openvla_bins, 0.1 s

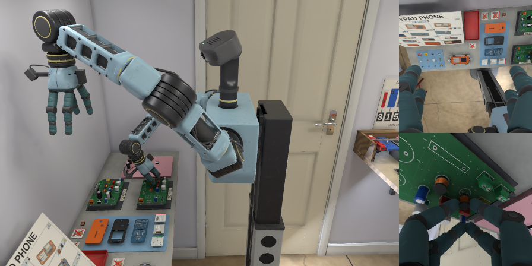R -210 210 1424, 36 68 64, -65 -31 70, 10, tips 19 -14 130, 19 12 131, -19 6 130, -19 -6 130. L -317 -36 769, 1 91 41, 5 -41 91, 112, tips 19 66 131, 19 -66 131, -19 -66 131, -19 66 131. Base. Camera 813, 0 -91 -41

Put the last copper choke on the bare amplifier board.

129 129 128 128 128 128 0 128 128 128 128 128 128 128 128 128 128 128 128 128 128 128 128 128 128 255 128 128 128 128 128 128 128 128 128 128 128 128 128 128 128
